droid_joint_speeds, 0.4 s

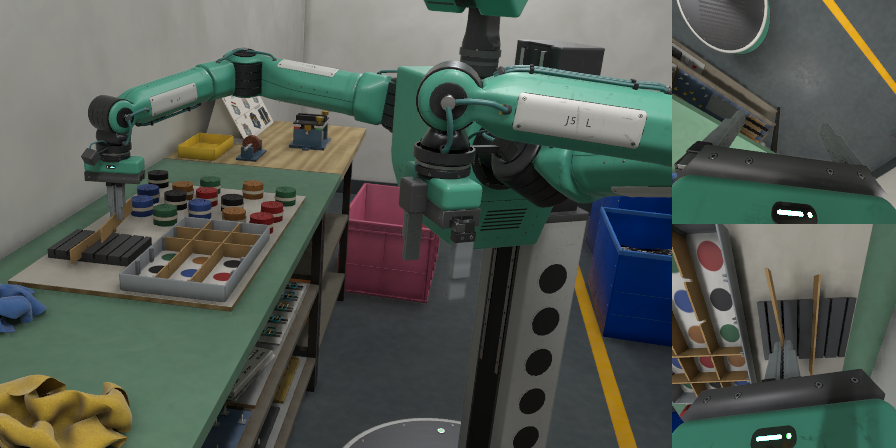R joints 98 39 -106 77 -82 81 -34, 701 -286 104, 1 0 -100, 94 -33 1, 2. L joints 32 108 -16 126 113 -94 30, 356 467 268, 0 0 -100, 0 100 0, 110. Torso joints 571. Base. Camera 726 1153 594, -32 -89 -34, -95 32 5

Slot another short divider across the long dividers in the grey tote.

[0.01, 0.06, 0.04, 0.29, -0.04, 0.03, -0.46, 1.00, 0.00, 0.00, 0.00, 0.00, 0.00, 0.00, 0.00, 0.00, 0.000, 0.000, 0.000, 0.000]
